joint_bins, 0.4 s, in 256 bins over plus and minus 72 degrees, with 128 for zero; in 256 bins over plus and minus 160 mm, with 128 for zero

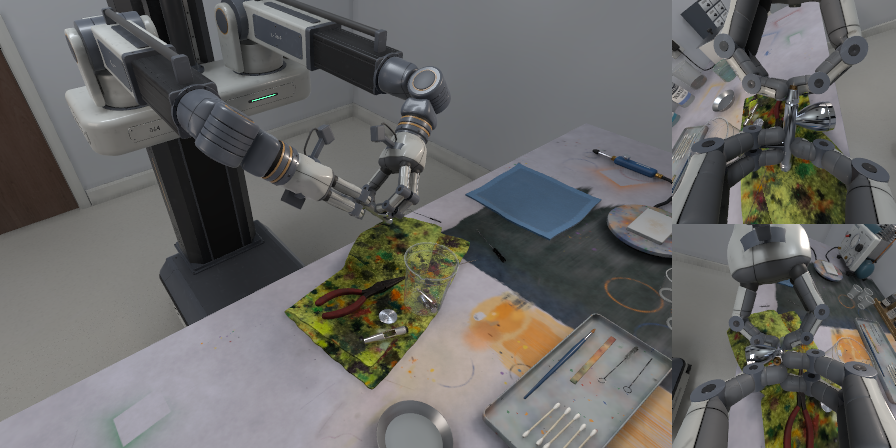R joints 0 90 175 47 -76 -13, 706 2 128, 25 71 -66, 94 -2 33, 0, tips 0 -6 127, 12 7 130, -12 3 128. L joints 4 86 170 52 -72 -23, 718 35 102, 32 -73 -60, -90 -6 -42, 5, tips 0 15 130, 12 -7 130, -12 -7 132. Torso joints 596. Camera 1149 -351 543, -65 44 -62, 59 81 -3

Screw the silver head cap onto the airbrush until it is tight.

128 128 122 129 130 209 0 128 129 128 128 128 128 128 127 128 128 128 128 128 128 128 0 128 128 128 128 128 128 128 129 127 128
